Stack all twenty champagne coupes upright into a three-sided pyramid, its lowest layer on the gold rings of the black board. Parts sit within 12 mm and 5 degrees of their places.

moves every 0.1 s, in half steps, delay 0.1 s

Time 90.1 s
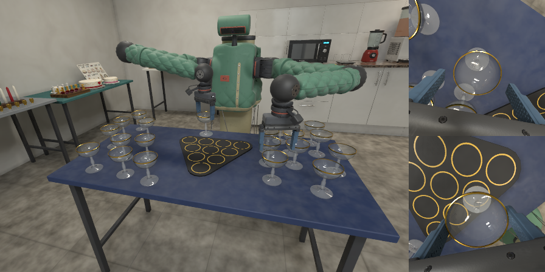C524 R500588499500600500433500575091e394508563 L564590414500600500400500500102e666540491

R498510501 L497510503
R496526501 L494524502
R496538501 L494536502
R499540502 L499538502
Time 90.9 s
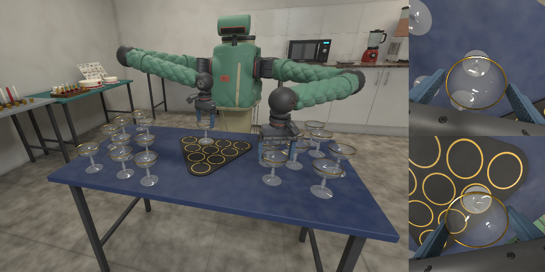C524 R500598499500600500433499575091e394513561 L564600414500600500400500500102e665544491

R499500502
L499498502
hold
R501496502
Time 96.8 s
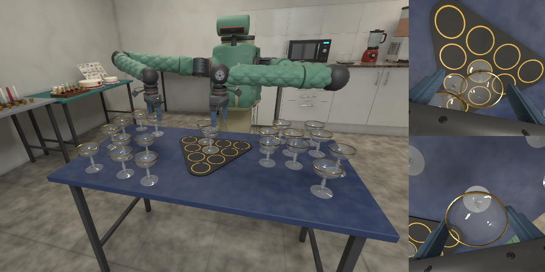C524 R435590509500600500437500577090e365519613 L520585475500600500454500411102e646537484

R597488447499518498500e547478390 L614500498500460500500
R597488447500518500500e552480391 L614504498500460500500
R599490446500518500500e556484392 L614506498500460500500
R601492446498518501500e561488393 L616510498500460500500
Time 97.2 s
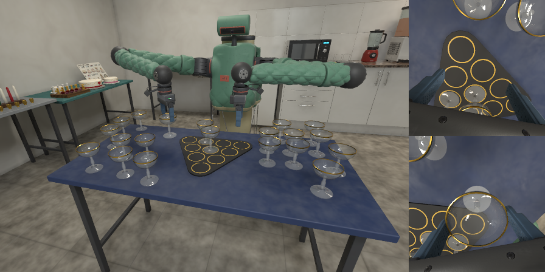C524 R455588498500600501446499584090e373514593 L543585474500600500481499402102e668537492

R599494446498518499500e561490401 L613512496502462499500
R589494453498516501500e561492409 L603512497502462499500
R576496459500514500500e556496421 L587510500499462498500
R552496472499510498500e542500444 L560506499499468498500
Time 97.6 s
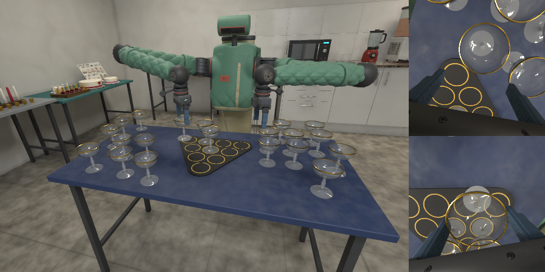C524 R475587487500600500457500590090e385510573 L566588473499600500509500400102e688539504

R531498485499508498500 L535502500500476500500
R511498495 L513500502500486500500
hold
hold
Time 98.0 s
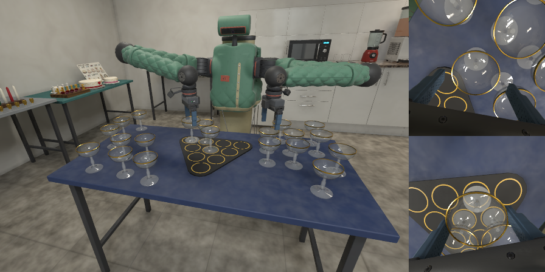C524 R483588482500600500463500593090e391509566 L575590473500600500527500404102e696540510

hold
hold
hold
R497496503 L497496503
R493496504 L495496504
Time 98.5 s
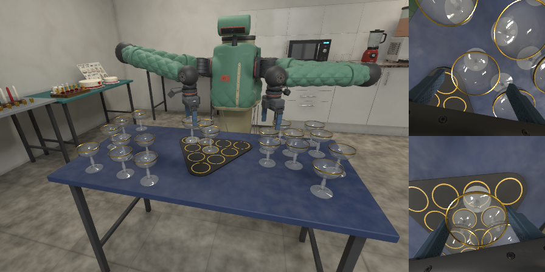C524 R483587482500600500463500593090e391509566 L575590473500600500528500404102e696540510

hold
R497498503
L499496502
hold
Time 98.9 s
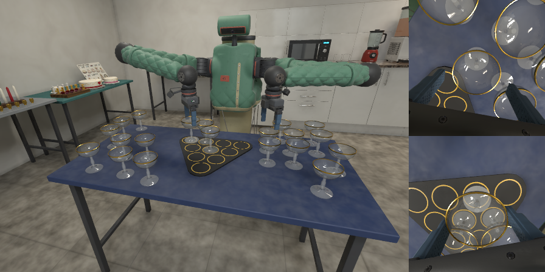C524 R482588483500600500463500593090e390510567 L575590473500600500528500404102e696540510

R501500502 L499500502
R501512502 L499512502
R501528502 L499526502
R499538502 L501536502
R499538502 L501538502
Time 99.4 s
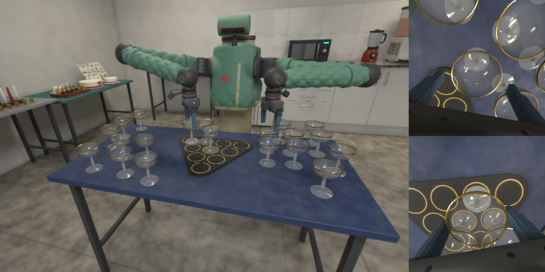C524 R483591483500600500463500593090e391511566 L575593473500600500528500404102e696541510

R499530502 L499530504
R501518502 L499518504
R499506502 L499508502
R499502502498500501512 L499502502500500500485
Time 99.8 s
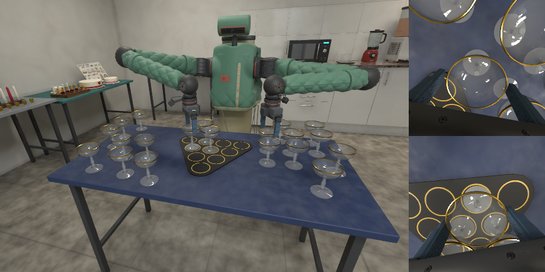C524 R483598482500600500463500593090e390515565 L575600473500600500527500404102e696544510

L499500502
hold
hold
R499494502
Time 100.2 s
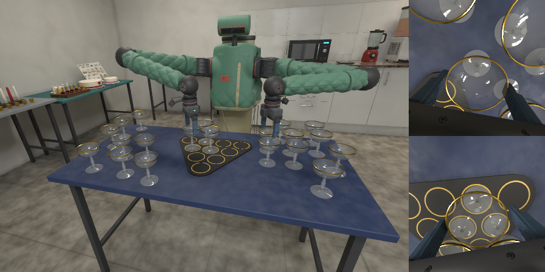C524 R483598483500600500463500593102e390515565 L575600473500600500527500404090e696544510

R499484502 L498492501
R498470501e505490496 L497484503499500498496
R498456499e506482498 L491472505
R491446490e509484495 L482466509
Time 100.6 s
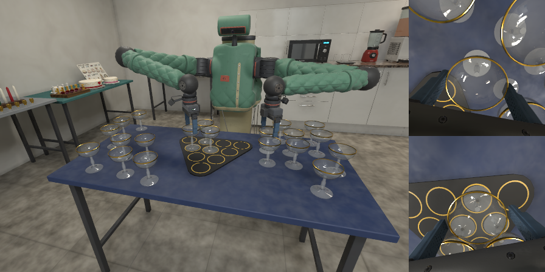C524 R483596482500600500463500593102e390514565 L575599473500600500528500404090e695544510

R478450469500498500500e510492491 L465466514498502501500
R463460444500494500500e514498483 L448470521500504500500
R451474425500490500500e518508476 L434474525500504500500
R446482414500488500500e522516469 L427476527500506500500e435490456
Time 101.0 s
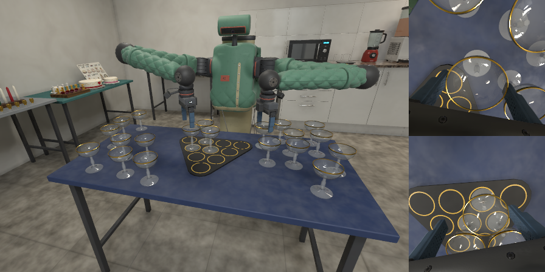C524 R479586476500600500461500592102e391510565 L568594476500600500526500403090e690542506

R443492412500486500500e525520464 L425480530500506500500e433492457
R443496410500484500500e528522461 L423482531501508502500e430494458
R443502410498482501500e531526458 L422486533501508502500
R443504410498484501500e535530455 L423488531500508500500
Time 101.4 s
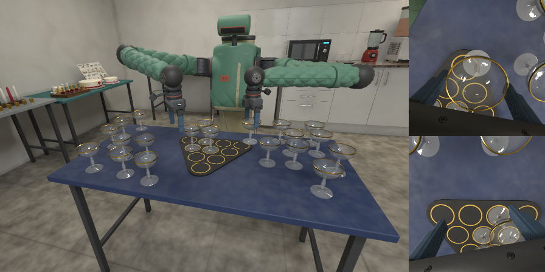C524 R467584457500600501452499588102e395512560 L553590481500600500522500402090e678539497

R443506410498484501500e540530451 L423488530500508500500
R443508410498484501500e545530447 L423488531498508501500
R445512412498482501500 L427490529498506501500
R446510414498482501500 L433492528500506500500
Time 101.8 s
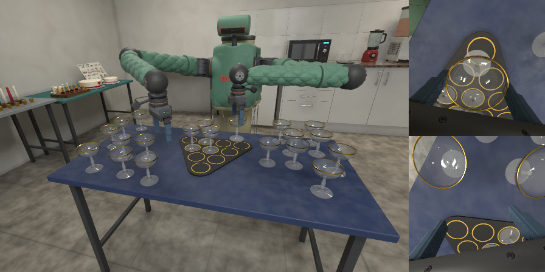C524 R456586438500600501442500581102e401516552 L537589487500600500516500401090e663538490

R451512423498484501500 L445494524500506500500
R461510436498488501500 L457494519500506500500
R473504456499490502500 L472494512501506502500
R485502475499494502500 L484496509
